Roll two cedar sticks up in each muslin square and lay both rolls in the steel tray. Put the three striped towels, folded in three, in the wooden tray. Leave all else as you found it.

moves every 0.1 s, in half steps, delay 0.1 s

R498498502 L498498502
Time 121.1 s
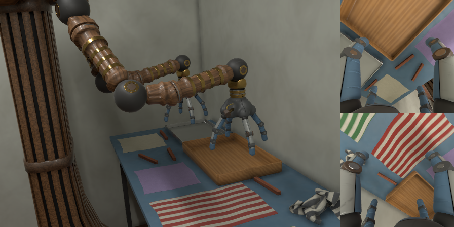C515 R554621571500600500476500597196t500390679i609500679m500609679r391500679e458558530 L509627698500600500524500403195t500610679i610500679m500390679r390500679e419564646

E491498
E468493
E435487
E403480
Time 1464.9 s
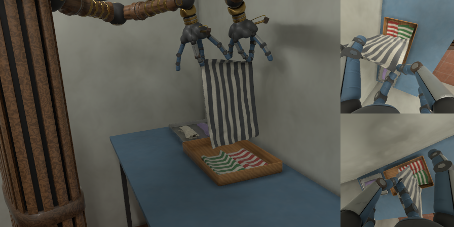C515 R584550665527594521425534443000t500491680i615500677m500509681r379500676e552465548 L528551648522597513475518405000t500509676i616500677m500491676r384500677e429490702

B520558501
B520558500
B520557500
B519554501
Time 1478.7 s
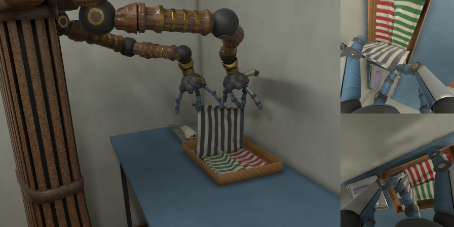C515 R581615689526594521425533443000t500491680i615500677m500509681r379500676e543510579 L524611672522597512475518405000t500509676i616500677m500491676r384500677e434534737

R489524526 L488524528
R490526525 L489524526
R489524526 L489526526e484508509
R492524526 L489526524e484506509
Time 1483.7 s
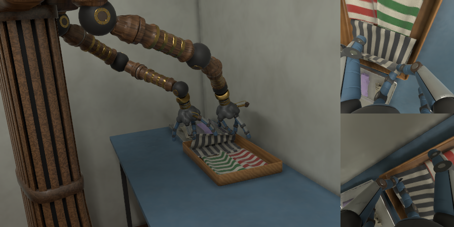C515 R575658711527594521419534452000t500491680i615500677m500509681r379500676e522539612 L518656693519596518476523406000t500509676i616500677m500491676r384500677e423553734

R503512478502504501500 L503516475502500501500
R503510478502504501500 L503516475
R503510478502504501500 L504516476503500499500
R503510478502504501500 L505516475503500499500
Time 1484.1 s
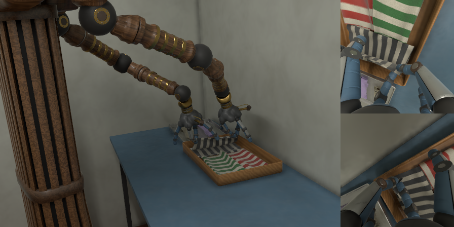C515 R576661707527594520417533455000t500491680i615500677m500509681r379500676e523541608 L519660688519596520476524406000t500509676i616500677m500491676r384500677e427555730

R503510478500504500500 L504516476
R503512478501504498500 L503516475502500501500
R502512479501504498500 L501514477
R501508484500504500500 L502512479502500501500
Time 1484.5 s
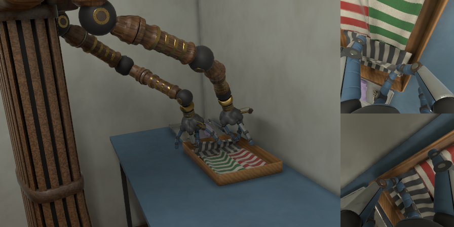C515 R577665702527594520416533458000t500491680i615500677m500509681r379500676e524543605 L521665682518596521476525406000t500509676i616500677m500491676r384500677e430557724

R501504488 L502508487e516500484
R500500493500502500500 L500504493
hold
L496498499
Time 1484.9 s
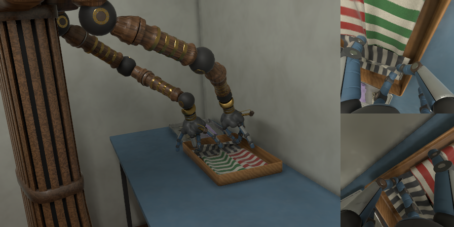C515 R578665700527594520415533459000t500491680i615500677m500509681r379500676e524543604 L522666680517596522476526406000t500509676i616500677m500491676r384500677e432558722

R496496499
hold
hold
hold
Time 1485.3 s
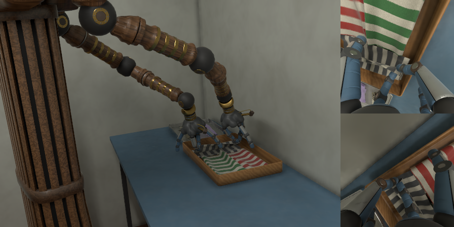C515 R578665700527594520415533459000t500491680i615500677m500509681r379500676e524543604 L521666681517596522476525406000t500509676i616500677m500491676r384500677e432558723

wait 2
R498498496 L498498496
R499498494500500500500t500516489i507500497m500475483r495500497 L499500494500498500500t500493495i506500497m500513491r493500497
R498496492t500496498i520500489m500497493r487500492 L498502492t500505500i517500491m500498499r481500489
R500496490t500486500m500518500r477500484 L500502490t500515502i524500485m500486502r478500486
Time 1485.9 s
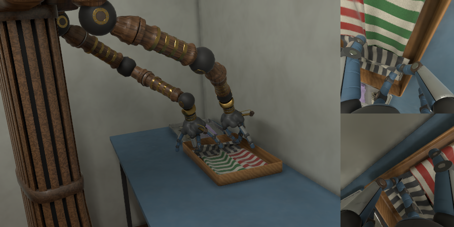C515 R578665699527594520415533459000t500490679i624500673m500509680r374500673e524543603 L522667680517596522477525406000t500510676i623500674m500491675r377500673e432558722

R500496490t500483501i519500487m500517498r481500486 L501500488t500516503i521500486m500483504r481500487
R496496492t500487500i515500489m500517501 L502498489i514500489r488500491
R496496492t500495499m500507500r495500495 L501498491r493500494
R496496492m500502500 L501498491m500498500r495500496
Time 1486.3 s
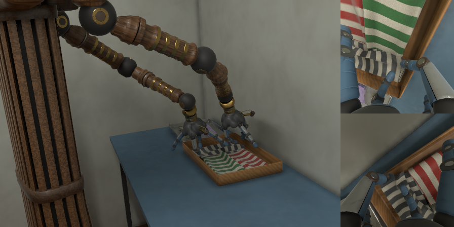C515 R578665698527594520415533459033t500474679i645500658m500526679r355500658e525543601 L522667677517596522477525406032t500526679i645500659m500474679r357500659e433559720

R497496491 L501498491
R497496491 L501498488i501500499
R497496491 L501498488
R496496492 L500498490
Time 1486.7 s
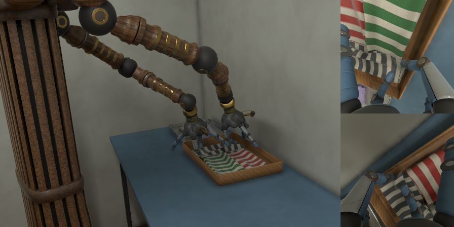C515 R578665696527594520415533459033t500474679i646500658m500526678r354500657e526543599 L523667675517596522477525406032t500526679i646500658m500474679r354500657e434559718

R497496493 L500498493
L499498494
R497496498 L498498496
hold
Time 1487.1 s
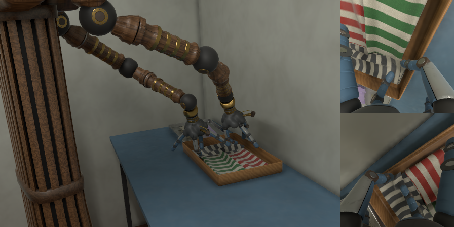C515 R578665695527594520415533459033t500474679i646500658m500526678r354500657e527542598 L524667674517596522477525406032t500526679i646500657m500474679r354500657e435559718

hold
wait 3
R494496501 L498498503
hold
R496496499
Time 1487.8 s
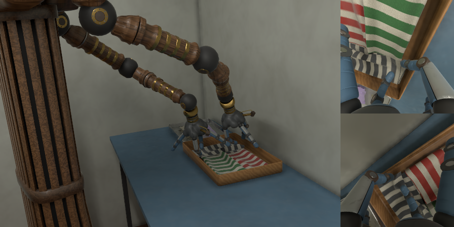C515 R578664695527594520415533459033t500474679i646500658m500526678r354500657e527542598 L524667674517596522477525406032t500526679i646500657m500474679r354500657e435559718

hold
hold
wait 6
R496494499 L497484501e507488505
R494492501 L496468499e507482512
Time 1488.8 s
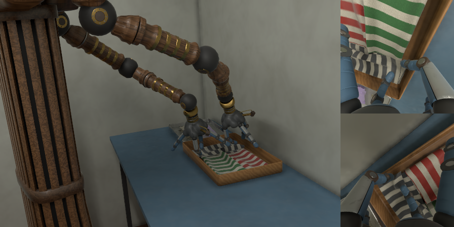C515 R578664695527594520415533459033t500474679i646500658m500526678r354500657e527542598 L523666674517596522477525406032t500526679i646500657m500474679r354500657e435558718

R496490502 L497450501e503480517
R496490502 L493438500e501478520
R498490503 L482436502e494476527
R497494505 L471442504500500500500e487478533
